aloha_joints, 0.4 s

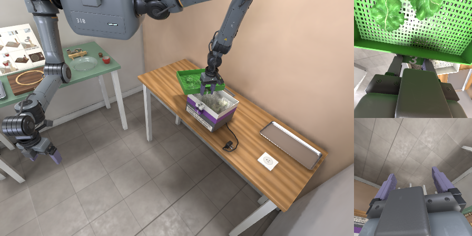R joints 16 -3 -11 84 -1 -100 13, 516 -148 160, 0 0 -100, 0 -100 0, 94. L joints -28 118 -80 128 20 -12 -69, 12 522 214, 0 0 -100, -35 94 0, 49. Torso joints 741. Base. Camera 872 386 876, -69 -1 -73, -10 99 7
[-0.491, 2.058, -1.395, 2.241, 0.343, -0.211, -1.200, 0.52, 0.278, -0.058, -0.192, 1.459, -0.020, -1.743, 0.220, 1.00, 0.741, 0.000, 0.000, 0.000]

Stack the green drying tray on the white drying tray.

[-0.521, 2.099, -1.228, 2.287, 0.222, -0.245, -1.613, 0.42, 0.278, -0.059, -0.191, 1.459, -0.020, -1.743, 0.219, 1.00, 0.741, 0.000, 0.000, 0.000]
